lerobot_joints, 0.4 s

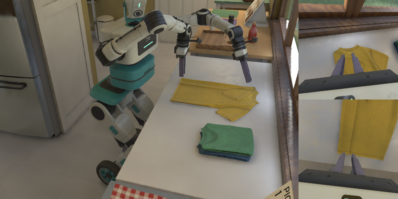R joints 128 -5 -110 100 127 -65 78, 317 82 837, 0 0 -100, 19 -98 0, 27. L joints 100 32 -99 74 -89 61 -128, 671 150 844, 44 -22 -87, 8 -96 28, 27. Torso joints 203. Base. Camera 888 -1305 1601, -42 74 -53, 88 48 -3
{"right_j1.pos": 127.6, "right_j2.pos": -4.7, "right_j3.pos": -109.9, "right_j4.pos": 99.7, "right_j5.pos": 126.8, "right_j6.pos": -65.2, "right_j7.pos": 78.5, "right_grip.pos": 21, "left_j1.pos": 100.2, "left_j2.pos": 31.9, "left_j3.pos": -99.2, "left_j4.pos": 73.8, "left_j5.pos": -88.8, "left_j6.pos": 60.7, "left_j7.pos": -128.4, "left_grip.pos": 21, "t1.pos": 203.2, "forward.pos": 0.0, "left.pos": 0.0, "turn_left.pos": 0.0}

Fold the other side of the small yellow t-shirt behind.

{"right_j1.pos": 128.7, "right_j2.pos": 3.5, "right_j3.pos": -112.5, "right_j4.pos": 107.2, "right_j5.pos": 125.1, "right_j6.pos": -63.7, "right_j7.pos": 76.6, "right_grip.pos": 25, "left_j1.pos": 100.9, "left_j2.pos": 21.2, "left_j3.pos": -99.4, "left_j4.pos": 69.9, "left_j5.pos": -89.7, "left_j6.pos": 63.3, "left_j7.pos": -130.0, "left_grip.pos": 24, "t1.pos": 204.1, "forward.pos": -0.1, "left.pos": 0.1, "turn_left.pos": 0.0}
